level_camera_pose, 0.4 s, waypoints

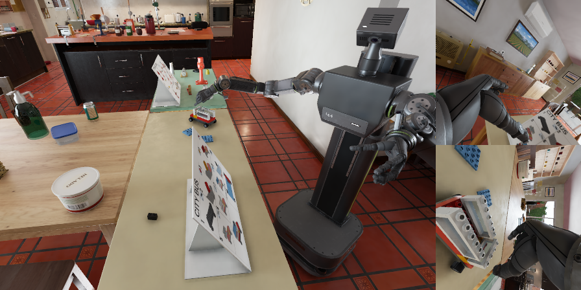R -117 539 1287, -53 71 46, -67 -3 -74, 38, tips 12 4 104, 12 74 105, 5 36 62, -8 34 55, -18 33 50. L 357 330 430, -97 23 -4, -4 0 100, 81, tips 13 10 103, 18 -89 104, 3 -89 105, -11 -90 102, -24 -88 86. Base. Camera 1425, 0 55 83, 100 1 0
R471635572447571546433497426038t500500500i500500500m500500500r500500500l500500500 L589582358403523496496500600081t500500500i500500500m500500500r500500500l500500500 B500500500

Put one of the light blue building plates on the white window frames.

R472627565457581540418483446036t500501500i500499500l500500499
